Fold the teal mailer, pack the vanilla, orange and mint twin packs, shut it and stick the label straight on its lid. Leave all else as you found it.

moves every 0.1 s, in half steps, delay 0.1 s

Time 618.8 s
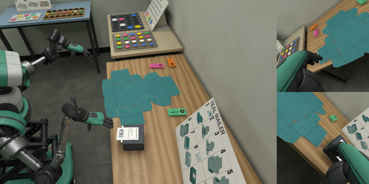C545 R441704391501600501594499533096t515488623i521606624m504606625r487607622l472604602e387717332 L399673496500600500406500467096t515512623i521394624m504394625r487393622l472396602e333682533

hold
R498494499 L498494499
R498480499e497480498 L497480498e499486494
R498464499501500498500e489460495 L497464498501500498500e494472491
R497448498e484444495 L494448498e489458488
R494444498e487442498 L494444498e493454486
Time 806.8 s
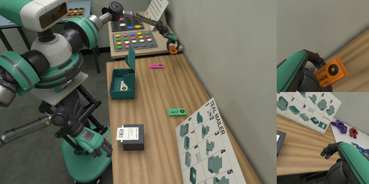C545 R454674341505600498592495461070t515504624i524589625m506589625r490540566l479539559e347640328 L560692564503600500401503487047t515484624i524422626m506421625r490457556l478458551e456615555

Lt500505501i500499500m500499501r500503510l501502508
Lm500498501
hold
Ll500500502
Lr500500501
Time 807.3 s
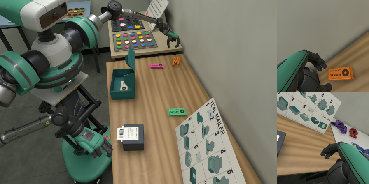C545 R454674341505600498592495461070t515504624i524589625m506589625r490540566l479539559e347640328 L560690564503600500401503488039t515480624i524426625m506426625r490460565l479460559e455615556

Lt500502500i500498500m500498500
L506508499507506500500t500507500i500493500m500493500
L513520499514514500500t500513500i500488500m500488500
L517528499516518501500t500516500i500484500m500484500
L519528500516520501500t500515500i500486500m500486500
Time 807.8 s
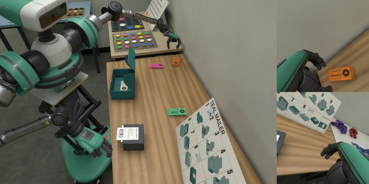C545 R454674341505600498592495461070t515504624i524589625m506589625r490540566l479539559e347640328 L561691564504600503401504490048t515485624i524421625m506421625r490460566l479460559e456617555

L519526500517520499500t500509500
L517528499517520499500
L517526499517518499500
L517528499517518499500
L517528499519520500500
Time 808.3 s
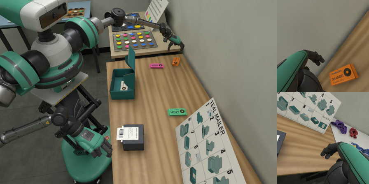C545 R454674341505600498592495461070t515504624i524589625m506589625r490540566l479539559e347640328 L566699564505598518401503510081t515502624i524405625m506405625r490460566l479460559e460626553

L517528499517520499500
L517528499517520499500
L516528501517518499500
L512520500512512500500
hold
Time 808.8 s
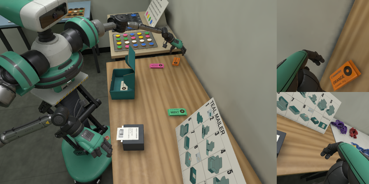C545 R454674341505600498592495461070t515504624i524589625m506589625r490540566l479539559e347640328 L571706565510594532404501528081t515502624i524405625m506405625r490460566l479460559e464635548

L500500500
hold
L500502500t500498500i500502500m500502500
L500524500t500493500i500507500m500508500
L501552498t500488500i500512500m500512500
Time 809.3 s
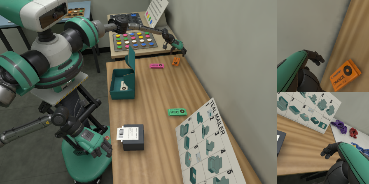C545 R454674341505600498592495461070t515504624i524589625m506589625r490540566l479539559e347640328 L571707565510594534404500530081t515501624i524405625m506405625r490460566l479460559e465636547

L499564497t500488500i500512500m500512500
L501560498t500489500i500512500m500512500
L499550502t500490500i500505500m500505500
L500544500t500497500i500505500m500505500
L498528499t500498500i500504500m500503500
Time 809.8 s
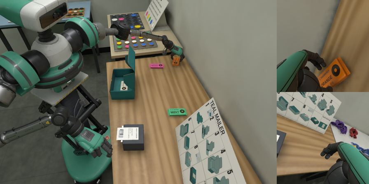C545 R454674341505600498592495461070t515504624i524589625m506589625r490540566l479539559e347640328 L572721565510594534404500529047t515485624i524422625m506422625r490460566l479460559e468645541

L499514497500502500500t502497500i500502500m500502500
Lt502490499i500503500m500503499r500500498l500500498
Lt502488499m500504499r500500497
Lt502487499i500505500m500505499r500500497l500500497
Lt502486498i500506499m500506499r500500497
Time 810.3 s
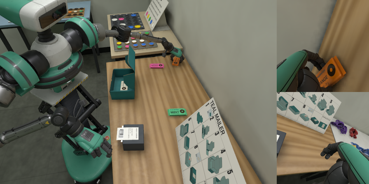C545 R453674341505600498592495461070t515504624i524589625m506589625r490540566l479539559e347640328 L572723564511594534405501530048t514486624i523423625m506423625r490460564l479460558e468647539

Lt502486498i500507499m500507499r500500497l501499498
Lr500500497l501499498
hold
Lr500499497l500500498
hold
Lr500499497l500500498
hold
L499488502
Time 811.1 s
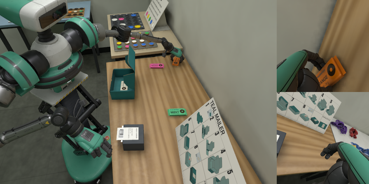C545 R454674341505600498592495461070t515504624i524589625m506589625r490540566l479539559e347640328 L572723564511593534405501530047t515485624i523423625m506423625r490459557l479459552e468647539

L499464502r499499499l500499499
L496434502501492498500
L488416500501486498500
L484406499499482497500
L481404500499480497500
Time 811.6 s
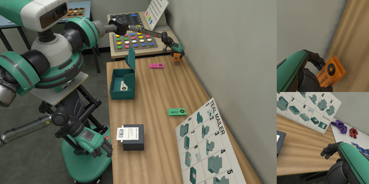C545 R454674341505600498592495461070t515504624i524589625m506589625r490540566l479539559e347640328 L570710565510593535403501524047t515485624i524423625m507423626r490458556l478458551e465638547

L481404500499478497500
L484406499499478497500
L488434500498486499500
L496470499498494499500
hold
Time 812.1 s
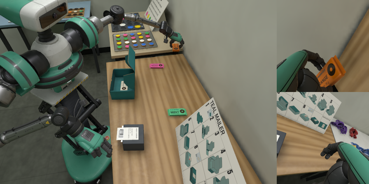C545 R454674341505600498592495461070t515504624i524589625m506589625r490540566l479539559e347640328 L566690565506593536400503509047t515485624i524423625m507423626r490458556l478458551e458621554

hold
hold
hold
B499499501
B494496506
